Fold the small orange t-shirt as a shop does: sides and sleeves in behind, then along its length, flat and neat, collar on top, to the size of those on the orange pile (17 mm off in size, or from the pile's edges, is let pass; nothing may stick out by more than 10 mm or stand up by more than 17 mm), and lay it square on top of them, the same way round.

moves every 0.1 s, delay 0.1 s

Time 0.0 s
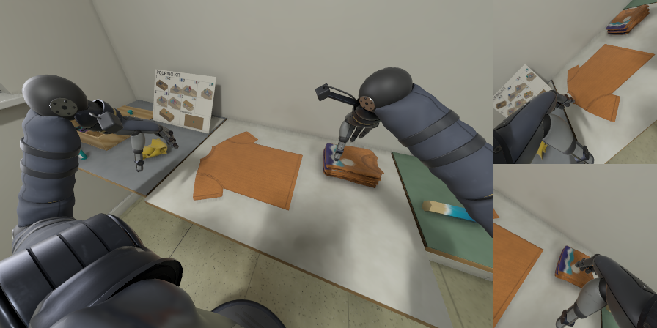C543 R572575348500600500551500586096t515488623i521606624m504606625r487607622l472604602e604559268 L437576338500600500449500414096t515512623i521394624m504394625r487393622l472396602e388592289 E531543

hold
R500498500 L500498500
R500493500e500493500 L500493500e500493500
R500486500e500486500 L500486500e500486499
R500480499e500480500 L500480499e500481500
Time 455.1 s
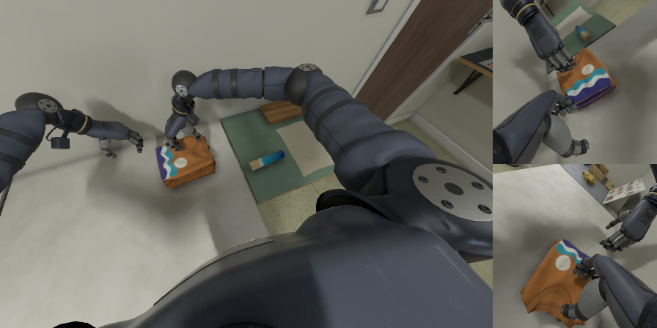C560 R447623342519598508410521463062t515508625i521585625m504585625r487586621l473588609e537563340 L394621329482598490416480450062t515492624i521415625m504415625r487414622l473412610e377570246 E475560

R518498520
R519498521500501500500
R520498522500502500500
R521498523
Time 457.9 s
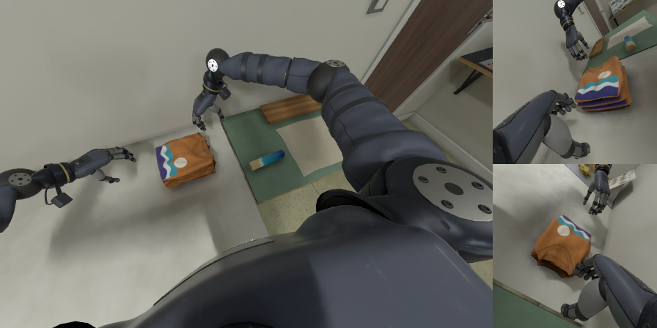C560 R467621364520598507408521466062t515508625i521585625m504585625r487586621l473588609e551562342 L393628315516595527450531419072t515497624i521410625m504409625r487409622l473408608e371576208 E475560

L505507490510489494500i500498500m500499500r500498500l500499500
L506508490510489495500t500501500m500499500
L507508491510489496500t500502500i500498500m500498500l499497499
L507508491511489496500r500499500
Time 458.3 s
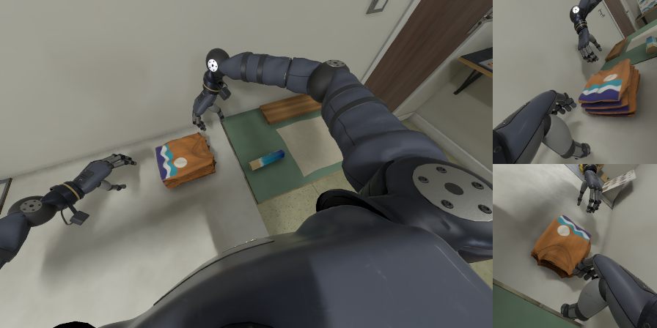C560 R467621364520598507408521466062t515508625i521585625m504585625r487586621l473588609e551562342 L395631311517588544468547418075t515498624i521408625m504408625r487407622l473407608e373577197 E475560

L508509491511489496500t500502500i500498500r500498500
L509510491511488497500m500499500
L509509492511487498500t500501500m500499500l500499499
L509509491511487498500t500501500m500499500
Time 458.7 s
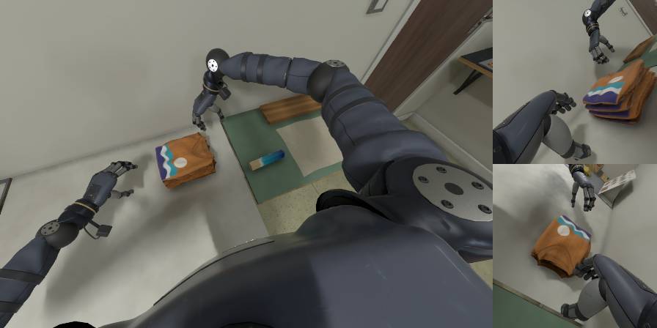C560 R467621364520598507408521466062t515508625i521585625m504585625r487586621l473588609e551562342 L399634308512579561485562423079t515500624i521406625m504406625r487406622l472405607e382589186 E475560

L509509491512488499500t500501500i500499500m500498500r500499500l500498499
L509510492512488500500t500501500
L509509493511487500500t500501500i500498500r500498500
L508508495510489500500r500499500
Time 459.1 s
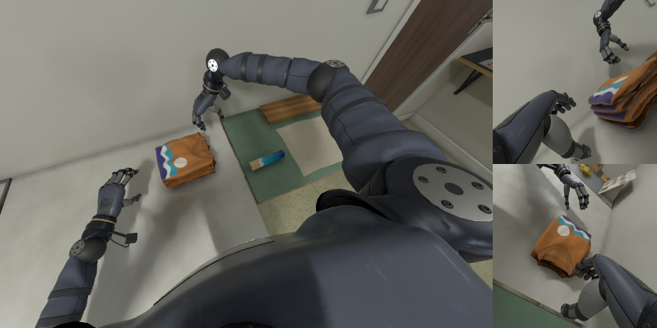C560 R467621364520598507408521466062t515508625i521585625m504585625r487586621l473588609e551562342 L402638305500566575500575434081t515501624i521405625m504405625r487405622l473406607e409611176 E475560

L506507496508491500500
L504505497505494500500
L503503499503496500500
L501501500
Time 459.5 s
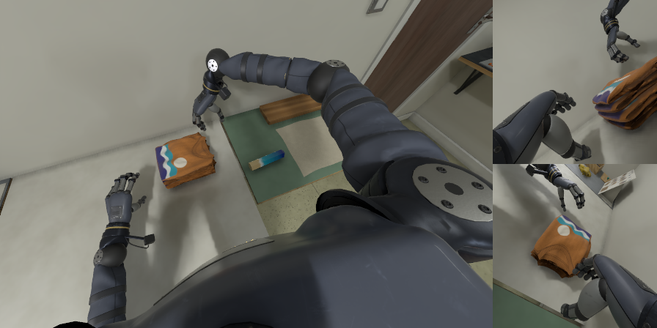C560 R467621364520598507408521466062t515508625i521585625m504585625r487586621l473588609e551562342 L404640303489558581507582443082t515502624i521404625m504405625r487404622l473405607e439623179 E475560

hold
hold
hold
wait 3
L501499501
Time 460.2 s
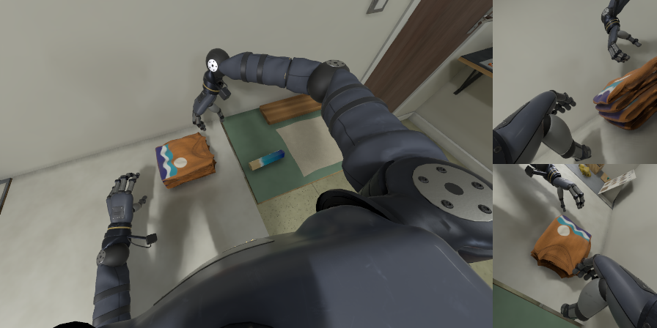C560 R467621364520598507408521466062t515508625i521585625m504585625r487586621l473588609e551562342 L404640303489558581508582443082t515502624i521404625m504405625r487404622l473405607e440623179 E475560

hold
hold
hold
R497500498500500501500t500499500i500501500m500501500l500501500
R492501496499499502500t500497500i500503500m500503500r500502500l500503499
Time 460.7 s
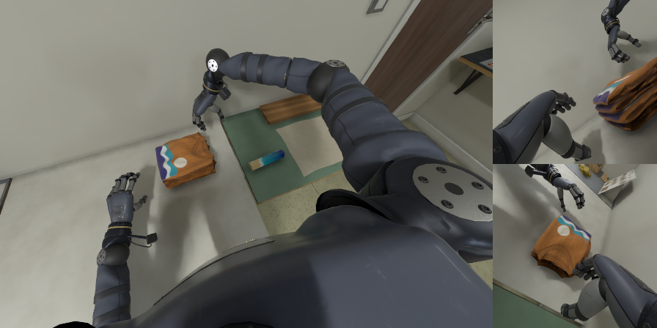C560 R467621364520598507408521466062t515508625i521585625m504585625r487586621l473588609e551562342 L404640304489558581508582443082t515502624i521404625m504405625r487404622l473405607e440623179 E475560

R486501493499499503500
R480501491499499504500t500496500i500504500m500505500r500504500l500503499
R476501489498498504500
R475502487498498505500t500496500i500504500m500504500r500504500l499505498
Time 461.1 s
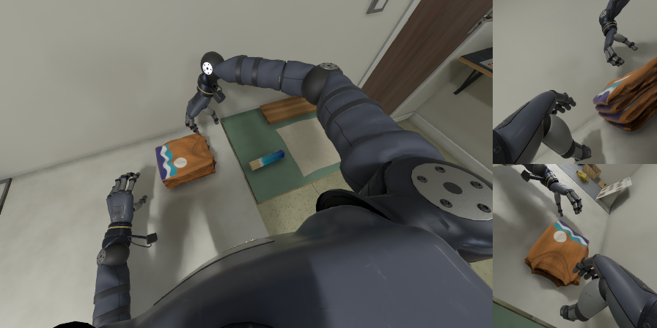C560 R459621360515599506408516464069t515505625i521589625m504589625r487589622l473590609e548563341 L404640304489558581508582443082t515502624i521404625m504405625r487404622l473405607e440623179 E475560

R476502488498498505500r500503500
R477502489498498505500t500496500i500503500m500503500r500504500l500503499
R478503490499498505500i500502500
R480504490499499504500t500497500i500502500m500503500r500503500l500504498
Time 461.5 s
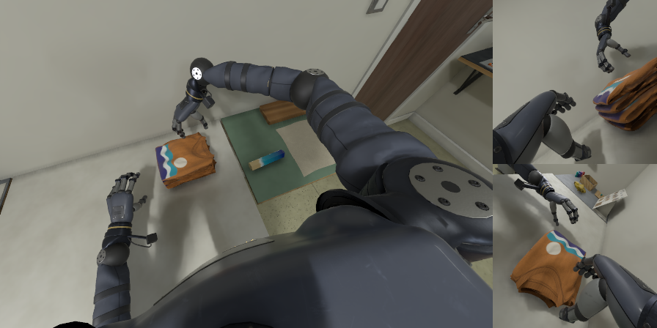C560 R449622355507600503408508460077t515501625i521593625m504593625r487594622l473593608e541566340 L404640304489558581508582443082t515502624i521404625m504405625r487404622l473405607e440623179 E475560

R481503490498499504500i500502500
R482503491498499504500i500502500l500502499
R483506492499499504500
R484508492499498504500t500499500m500501500r500501500
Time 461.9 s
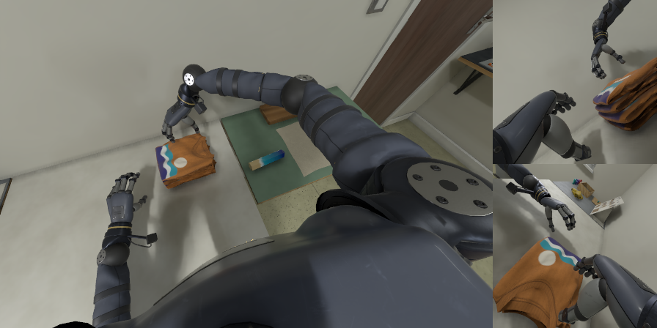C560 R440624351501600500409501459082t515498625i521595626m504595625r487596622l473593608e535569339 L404640304489558581508582443082t515502624i521404625m504405625r487404622l473405607e440623179 E475560

R486511494499498503500l499503499
R488513495499499502500l499503499
R493512496499500502500
R498511498
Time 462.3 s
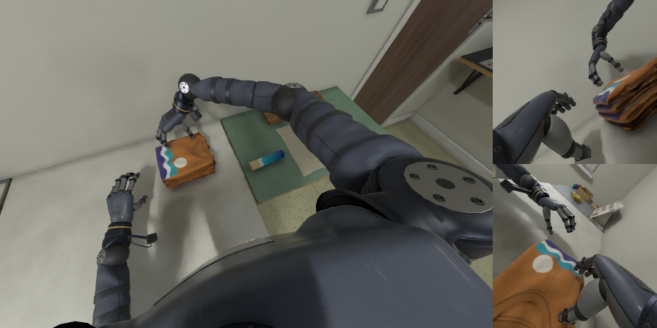C560 R434629348497600498410497457083t515497625i521595626m504596625r487596622l472596606e530573336 L404640304489558581508582443082t515502624i521404625m504405625r487404622l473405607e440623179 E475560

R500510500
R500511500
R500511500
R500510500
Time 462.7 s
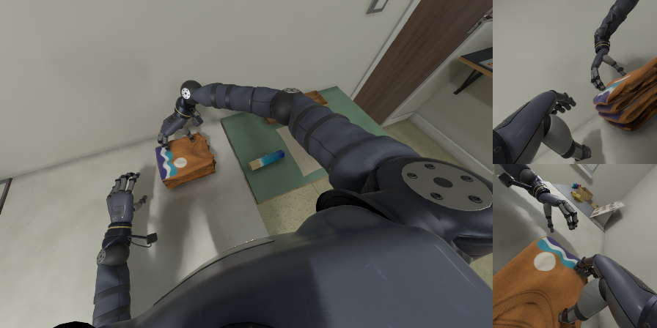C560 R434634348497600498410496457083t515497625i521595626m504596625r487596622l472597606e529575335 L404640304489558581508582443082t515502624i521404625m504405625r487404622l473405607e440623179 E475560

R500509500
R500508500
R500506500
R500504500t500499500i500502500m500502500r500502500l500502499
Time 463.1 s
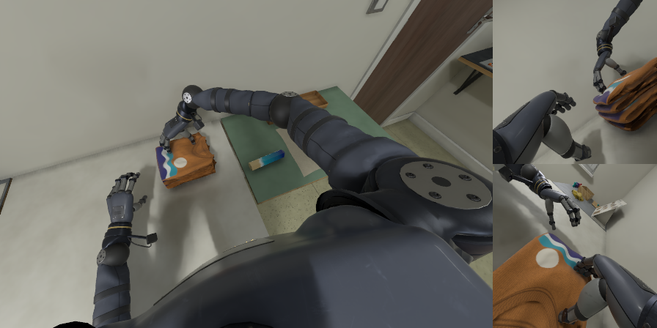C560 R434637348497600498410496457083t515497625i521595626m504596625r487596622l472597606e528577334 L404640304489558581508582443082t515502624i521404625m504405625r487404622l473405607e440623179 E475560

Ri500503500
Rt501496500i500505500m500505501r500503500l500503499
hold
Rt501494499i500505499m500506500r500504500l500503498
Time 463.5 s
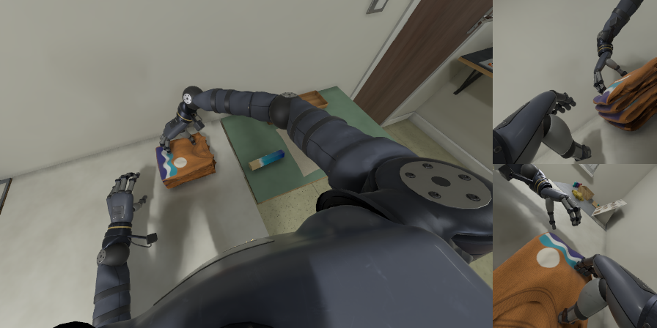C560 R433638348496600498410496457089t515495625i521600626m504598626r487599622l472599605e528578334 L404640304489558581508582443082t515502624i521404625m504405625r487404622l473405607e440623179 E475560

Rm500505499l500502499
R500501500t500494498i500505499m500506499r500504500l500503499
Rm500505499
Rt500496499m500504500
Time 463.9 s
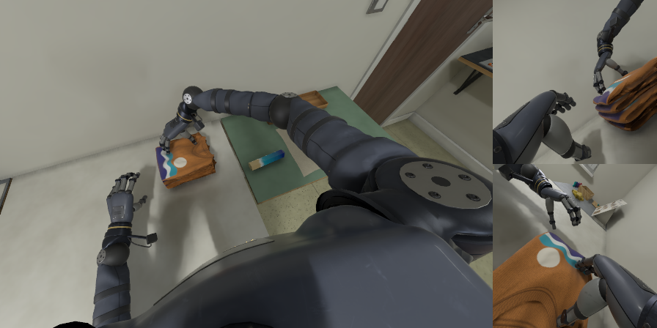C560 R434638348496600498410496457096t515490624i521605624m504604625r487603622l472602604e528578334 L404640304489558581508582443082t515502624i521404625m504405625r487404622l473405607e440623179 E475560

R500501500
Ri499499500
Rt500501500i499498500
Ri500496501r500497500l500499500
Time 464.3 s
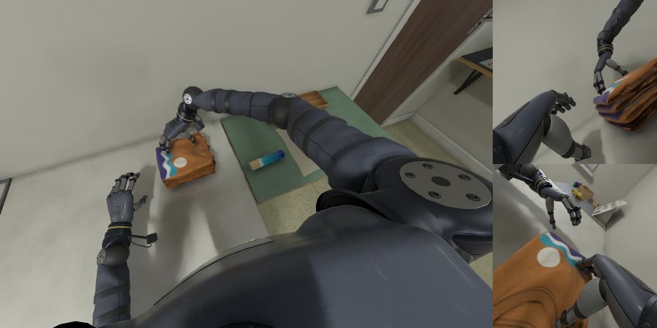C560 R434638348496600498410496457096t515488623i521605624m504606625r487604622l472601604e528578334 L404640304489558581508582443082t515502624i521404625m504405625r487404622l473405607e440623179 E475560

Rt500513504i500491503m500494501r500493500l500497502
Rt500520505i500486503m500491501r500492500l500496502
Rt500514503i500490501m500493500
Rt500505501i500495500m500497500
